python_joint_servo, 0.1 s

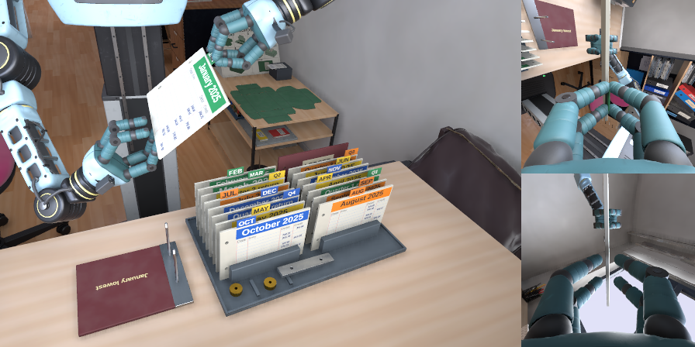R joints 46 2 -78 25 15 94 53, 497 44 1082, -1 79 62, 11 -61 78, 15, tips 19 -15 131, 19 16 131, -19 16 131, -19 -16 131. L joints 67 78 -64 111 -43 66 -61, 428 179 1199, 1 -84 -54, 11 -54 83, 0, tips 19 7 129, 19 -5 128, -19 -5 128, -19 6 129. Torso joints 831. Base. Camera 1111 73 1438, -77 23 -59, 25 97 6
right.servo_j([0.805, 0.038, -1.359, 0.434, 0.270, 1.642, 0.925])
right.gripper.move(0.015)
right.move_thumb(0.019, -0.015, 0.131)
right.move_index(0.019, 0.016, 0.131)
right.move_middle(-0.019, 0.016, 0.131)
right.move_ring(-0.019, -0.016, 0.131)
left.servo_j([1.166, 1.365, -1.122, 1.944, -0.745, 1.145, -1.060])
left.gripper.move(0.000)
left.move_thumb(0.019, 0.007, 0.129)
left.move_index(0.019, -0.005, 0.128)
left.move_middle(-0.019, -0.005, 0.128)
left.move_ring(-0.019, 0.006, 0.129)
torso.move(0.831)
base.move(0.000, 0.000, 0.000)

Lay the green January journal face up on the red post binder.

right.servo_j([0.804, 0.036, -1.349, 0.490, 0.275, 1.593, 0.909])
right.gripper.move(0.005)
right.move_thumb(0.019, -0.009, 0.131)
right.move_index(0.019, 0.011, 0.131)
right.move_middle(-0.019, 0.011, 0.131)
right.move_ring(-0.019, -0.012, 0.131)
left.servo_j([1.166, 1.365, -1.121, 1.946, -0.744, 1.141, -1.060])
left.move_thumb(0.019, -0.012, 0.118)
left.move_index(0.019, 0.025, 0.106)
left.move_middle(-0.019, 0.025, 0.106)
left.move_ring(-0.019, -0.026, 0.105)
